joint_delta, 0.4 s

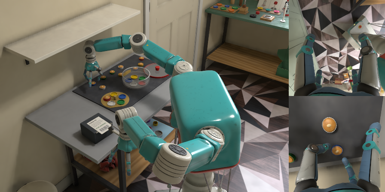R joints 101 72 -109 53 118 -80 5, 563 -544 53, -1 0 -100, 99 -16 -1, 45, tips 0 -29 123, 92 0 112, 0 29 123, -96 0 108. L joints 124 77 -94 126 -63 81 -21, 372 227 146, 1 0 -100, 0 -100 0, 126, tips 0 73 123, 73 0 123, 0 -73 123, -73 0 123. Torso joints 258. Base. Camera 370 1126 1081, -6 -82 -57, -100 7 0

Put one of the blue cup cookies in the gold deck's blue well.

R493487502467502493495500t500501500i503500497m500500500r500500501 B500500500
